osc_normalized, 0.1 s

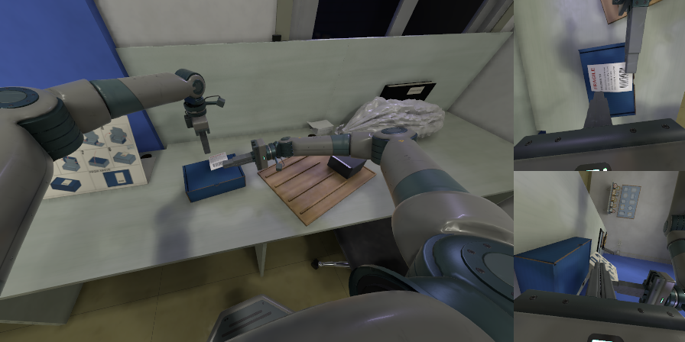R 638 -83 137, 10 99 -14, 1 14 99, 0. L 718 -26 165, 3 0 -100, -100 -2 -3, 0. Base. Head -20 46. Camera 133 -30 612, 65 -24 -72, -34 -94 0

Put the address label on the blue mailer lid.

[0.002, 0.015, -0.007, 0.000, 0.000, 0.000, 1.00, 0.000, 0.000, 0.000, 0.000, 0.000, 0.000, 1.00, 0.000, 0.000, 0.000, 0.000, 0.000]
